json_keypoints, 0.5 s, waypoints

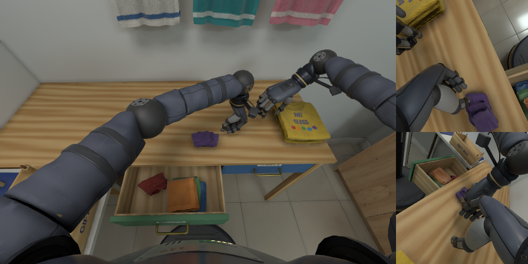R 554 -283 928, -2 7 -100, -27 96 7, 50, tips 15 14 124, 21 79 126, 4 80 125, -13 80 122, -28 82 109. L 522 -117 864, -13 54 -83, -20 80 56, 17, tips 15 -31 124, 21 -63 125, 4 -63 125, -12 -63 122, -27 -65 110. Base. Head 0 54. Camera 123 0 1404, 58 0 -81, 0 -100 0
{"right": {"points": [556.8, -291.5, 1048.1, 563.8, -317.1, 925.9, 544.9, -249.7, 930.8], "thumb": [14.8, 14.3, 124.1], "index": [20.9, 79.5, 125.5], "middle": [4.0, 79.5, 125.3], "ring": [-12.7, 80.0, 121.6], "little": [-27.6, 81.8, 109.0]}, "left": {"points": [537.8, -182.3, 963.6, 518.2, -102.1, 874.5, 525.5, -131.9, 853.8], "thumb": [15.0, -30.9, 124.3], "index": [21.0, -63.0, 124.9], "middle": [3.9, -62.8, 125.4], "ring": [-12.4, -63.0, 121.6], "little": [-27.2, -64.8, 109.6]}, "base": [0.0, 0.0, 0.000], "head": [0.001, 0.949]}

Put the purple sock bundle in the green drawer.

{"right": {"points": [552.9, -278.7, 1045.8, 560.4, -307.4, 923.3, 540.7, -233.5, 928.8], "thumb": [14.8, 10.3, 124.1], "index": [20.9, 82.5, 125.5], "middle": [4.0, 82.5, 125.3], "ring": [-12.7, 83.0, 121.6], "little": [-27.6, 84.8, 109.0]}, "left": {"points": [535.2, -165.6, 989.8, 514.9, -83.6, 899.5, 527.2, -134.5, 870.3], "thumb": [15.0, -19.0, 124.4], "index": [21.0, -74.0, 125.5], "middle": [3.9, -74.8, 125.4], "ring": [-12.4, -75.0, 121.6], "little": [-27.2, -75.3, 109.6]}}
